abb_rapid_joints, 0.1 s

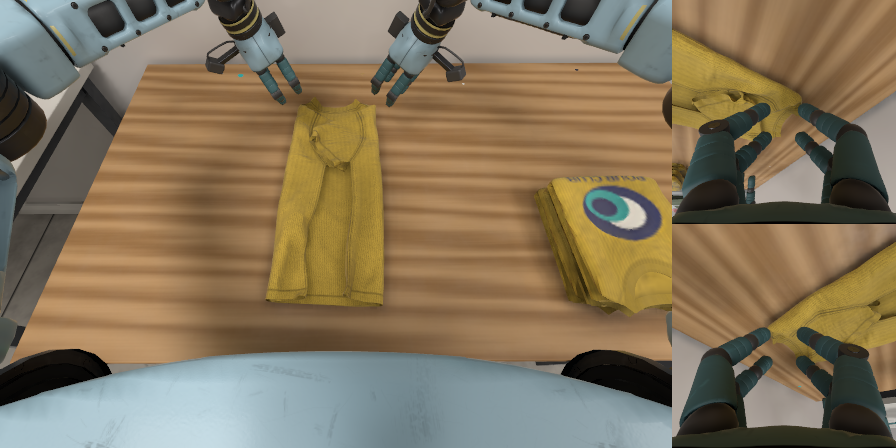R joints 103 27 -108 70 -72 63 76, 623 -105 108, 22 25 -94, -80 60 -3, 26, tips 18 -22 131, 19 21 131, -19 22 131, -19 -21 131. L joints 95 26 -96 65 -79 69 64, 630 102 108, 20 -28 -94, 89 45 6, 28, tips 18 22 131, 19 -22 131, -19 -22 131, -19 21 131. Torso joints 613. Base. Head 0 62. Camera 119 0 493, 47 0 -88, 0 -100 0
T_ROB_R: MoveAbsJ [102.7,26.9,-107.9,70.1,-72.2,63.1,76.2], vmax, fine, tool0;
T_ROB_R: g_MoveTo 26.4;
T_ROB_R: Set_thumb [18.3,-21.5,130.9];
T_ROB_R: Set_index [18.6,21.1,130.7];
T_ROB_R: Set_middle [-18.6,21.7,131.0];
T_ROB_R: Set_ring [-18.6,-21.4,131.3];
T_ROB_L: MoveAbsJ [94.9,26.3,-95.5,65.3,-79.0,69.2,63.6], vmax, fine, tool0;
T_ROB_L: g_MoveTo 27.8;
T_ROB_L: Set_thumb [18.3,22.1,131.1];
T_ROB_L: Set_index [18.6,-21.9,131.0];
T_ROB_L: Set_middle [-18.6,-21.9,131.2];
T_ROB_L: Set_ring [-18.6,21.1,131.4];
Set_torso [612.8];
Set_base [0.0,0.0,0.0];
Set_head [0.1,62.0];

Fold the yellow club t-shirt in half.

T_ROB_R: MoveAbsJ [99.6,22.0,-107.7,63.4,-72.6,58.4,80.8], vmax, fine, tool0;
T_ROB_R: g_MoveTo 28.3;
T_ROB_R: Set_thumb [18.3,-22.5,130.9];
T_ROB_R: Set_index [18.6,22.0,131.2];
T_ROB_R: Set_middle [-18.6,21.9,130.9];
T_ROB_R: Set_ring [-18.6,-22.4,131.2];
T_ROB_L: MoveAbsJ [92.6,21.2,-95.4,58.7,-79.9,63.9,72.4], vmax, fine, tool0;
T_ROB_L: g_MoveTo 27.9;
T_ROB_L: Set_thumb [18.3,22.2,131.0];
T_ROB_L: Set_index [18.6,-22.0,131.0];
T_ROB_L: Set_middle [-18.6,-21.5,131.2];
T_ROB_L: Set_ring [-18.6,22.1,131.3];
